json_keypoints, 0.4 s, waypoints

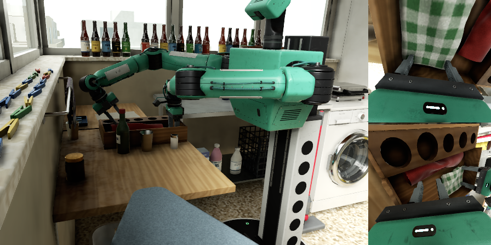R 596 -367 81, -58 3 -82, -82 4 58, 34. L 357 -270 31, -1 0 -100, -5 -100 0, 81. Camera 827 925 450, -38 -88 -28, -92 39 3
{"right": {"points": [665.5, -371.4, 178.6, 618.3, -368.5, 65.1, 574.4, -366.5, 96.1]}, "left": {"points": [358.0, -270.0, 151.4, 354.6, -320.7, 31.6, 359.9, -220.0, 31.3]}}

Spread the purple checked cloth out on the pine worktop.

{"right": {"points": [665.1, -370.9, 178.4, 618.0, -368.0, 64.8, 574.1, -365.9, 95.9]}, "left": {"points": [366.4, -269.3, 183.4, 363.5, -315.2, 63.5, 368.3, -223.9, 63.3]}}
